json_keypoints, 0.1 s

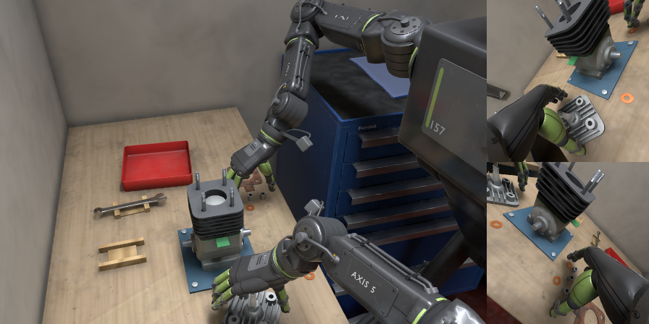R 348 -308 43, 0 0 -100, 100 4 0, 96, tips 15 -12 123, 24 104 125, 6 107 125, -10 40 66, -21 39 59. L 461 -25 42, 0 1 -100, -80 60 0, 96, tips 15 12 123, 21 -106 124, 4 -106 125, -13 -106 122, -28 -104 102. Base. Camera 666 440 706, -31 -76 -57, -93 38 0
{"right": {"points": [347.9, -308.2, 162.8, 289.7, -310.4, 42.9, 405.6, -306.1, 42.7], "thumb": [15.3, -11.8, 122.9], "index": [23.5, 104.2, 124.8], "middle": [6.5, 106.8, 124.9], "ring": [-10.1, 40.2, 66.1], "little": [-21.5, 39.4, 59.1]}, "left": {"points": [460.6, -25.6, 162.1, 414.8, 9.9, 42.1, 507.5, -59.8, 42.2], "thumb": [15.0, 12.3, 122.9], "index": [21.2, -105.6, 124.0], "middle": [4.4, -106.2, 125.0], "ring": [-12.6, -106.5, 121.6], "little": [-28.3, -104.3, 102.2]}, "base": [0.0, 0.0, 0.000]}

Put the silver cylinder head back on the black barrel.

{"right": {"points": [348.1, -308.2, 162.9, 290.0, -310.4, 43.0, 405.6, -306.1, 42.7], "thumb": [15.6, -11.2, 123.5], "index": [24.0, 106.1, 123.8], "middle": [6.0, 107.5, 124.9], "ring": [-10.1, 40.3, 66.2], "little": [-21.2, 39.4, 59.1]}, "left": {"points": [460.4, -25.8, 149.5, 414.6, 9.7, 29.5, 507.2, -60.1, 29.5], "thumb": [15.5, 11.7, 122.7], "index": [21.6, -105.4, 124.1], "middle": [4.3, -106.2, 125.0], "ring": [-12.5, -106.3, 121.6], "little": [-28.2, -104.4, 102.1]}, "base": [0.0, -0.1, 0.000]}
